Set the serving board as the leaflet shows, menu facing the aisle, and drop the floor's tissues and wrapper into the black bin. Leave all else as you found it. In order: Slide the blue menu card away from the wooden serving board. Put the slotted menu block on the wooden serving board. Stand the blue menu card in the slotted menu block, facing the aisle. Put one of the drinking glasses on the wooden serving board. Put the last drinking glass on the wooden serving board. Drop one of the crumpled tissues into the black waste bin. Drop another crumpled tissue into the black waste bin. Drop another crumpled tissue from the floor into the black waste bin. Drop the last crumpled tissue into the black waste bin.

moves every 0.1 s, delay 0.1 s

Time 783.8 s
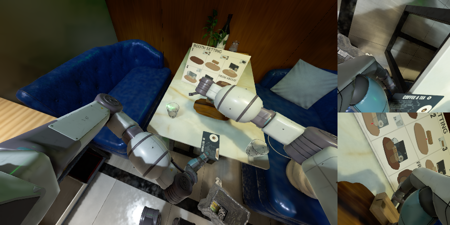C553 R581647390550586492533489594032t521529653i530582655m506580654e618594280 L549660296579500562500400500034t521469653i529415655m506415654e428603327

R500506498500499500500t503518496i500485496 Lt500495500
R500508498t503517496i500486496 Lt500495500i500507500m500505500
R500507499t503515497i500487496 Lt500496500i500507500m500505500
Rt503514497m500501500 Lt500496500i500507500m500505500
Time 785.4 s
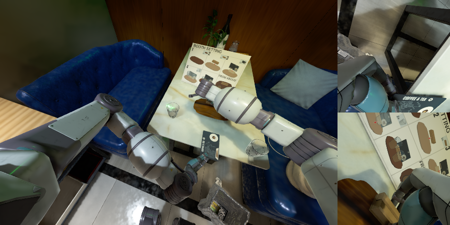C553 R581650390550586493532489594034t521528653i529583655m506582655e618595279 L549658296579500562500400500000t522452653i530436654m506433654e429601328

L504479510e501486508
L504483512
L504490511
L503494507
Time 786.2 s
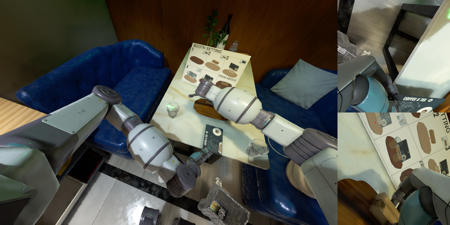C553 R581650390550586493532489594034t521528653i529583655m506582655e618595279 L551649300579500562500400500000t522453653i530437654m506434654e429595332

R500501500t500501500i500499500m500499500 L493496503505501509500
R500500500t500499500i500501500m500501500 L491493505507503514500
R501499500 L490492505508503516500
R501496499t500499500i500501500m500502500 L490491506509503517500
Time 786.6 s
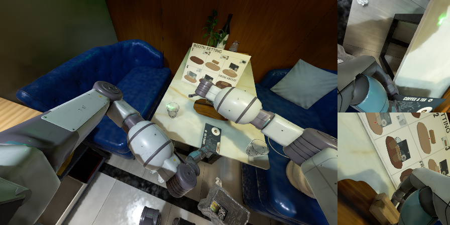C553 R581650389550586493532489594037t520526653i529585655m506583655e618595279 L548647302580508559517402491000t522453653i530437654m506434654e433589335

R500491499i500501500m500502500 L490491505509503517500
R499480497t500495500i500505500m500506500 L490491507509503517500e520476510
R499471493500498501500t501493500i500510499m500510500 L491491509509503517500
R504470484499492501500t501491500i500511500m500512500e524484487 L492491512509504517500
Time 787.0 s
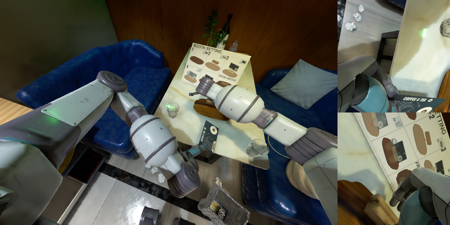C553 R580641387549587494530489595050t521521653i529592655m506591655e620593278 L543644305579522557541412476000t522453653i530437654m506434654e440580339

R509478474497487502500t501490500i500511500m500512500e535484475 L494491515509506517500
R514487468496483503500t500490500i500510500m500511500 L497491522509507516500
R515494467496482503500t500489500i500511500m500511500 L500491528509508515500
R516497466496482503500t500489500i500511500m500511500 L503492536510510513500
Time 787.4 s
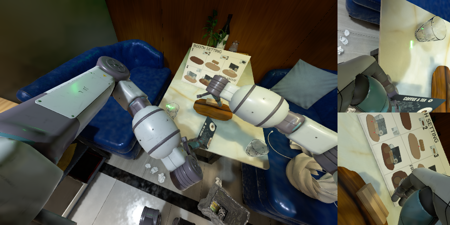C553 R586636375548588502507494600077t521508653i529606655m506605655e635587266 L542641314579532551556427460000t522453653i530437654m506434654e443567343

R517496465496481503500t500489500i500511500m500511500 L507493544509512511500
R518495463496481504500t500489500i500511500m500511500e538479451 L510494551508514508500
R520493461496481504500t500491500i500509500m500510500 L514495554506515505500e473467503
R522491459495482505500 L516496556505515502500e465483499
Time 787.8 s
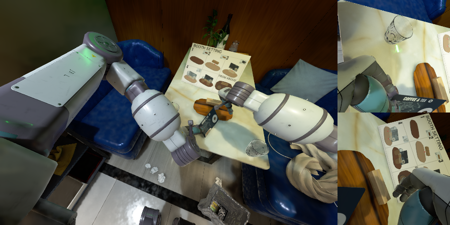C553 R593633360543590510480499598103t521495653i530619655m506619655e650579246 L547639335585536539553438441000t522453653i530437654m506434654e438550346

R523488456495482505500t500499500 L517497556504515501500e471485498
R523487454496481505500 L517497556504516500500e479478499
R524487452496481505500 L518495555504517500500
R522488450496481504500 L516494552506518501500
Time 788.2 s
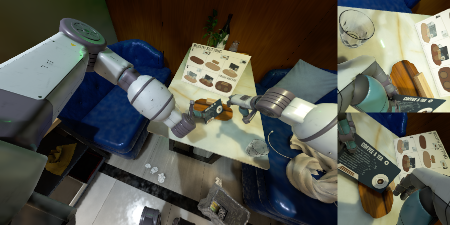C553 R601629343536592515457502590105t521495653i530620655m506621655e662566221 L554637354591534523540442429000t522453653i530437654m506434654e429542345

R519489449496481504500 L514494548507518502500
R515492447497481503500 L511493543508517503500
R512494446497481503500 L510492539509517503500
R508496444498481502500 L508492534509517503500t502489497i499508497m500501500
